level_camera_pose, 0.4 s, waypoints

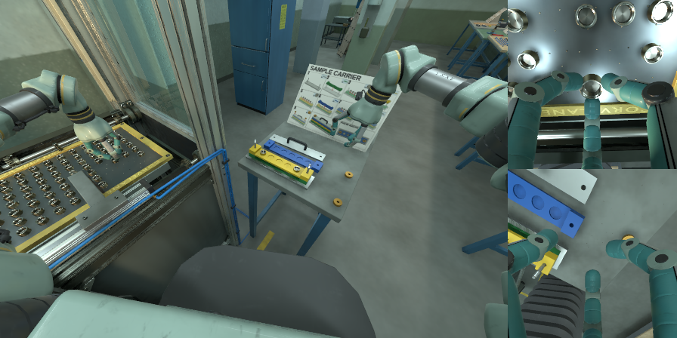R 332 373 493, -12 99 8, 79 14 -60, 48, tips 0 -47 147, 21 12 146, -21 13 146. L -519 426 464, -1 100 0, 17 0 98, 21, tips 0 19 147, 17 -10 147, -15 -9 146. Base. Head 8 47. Camera 533, 0 74 68, 100 0 0
R583593373488599508579514440048t500500500i500500500m500500500 L370607366499600500517500598021t500500500i500500500m500500500 B500500500 E500500

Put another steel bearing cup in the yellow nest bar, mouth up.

L401596351500600500540500592006t500495498i494506496m503502499 E499500
